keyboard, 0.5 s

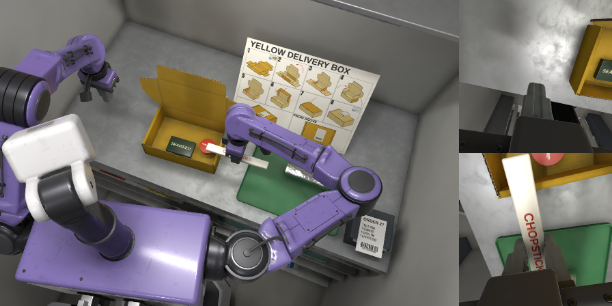R 55 1065 492, 1 100 0, 33 0 95, 25. L -340 978 643, 0 100 2, 95 1 -31, 0. Base. Camera 1186, 3 91 42, 100 -3 0

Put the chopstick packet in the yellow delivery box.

R> a111 f4 w37 q1 x6
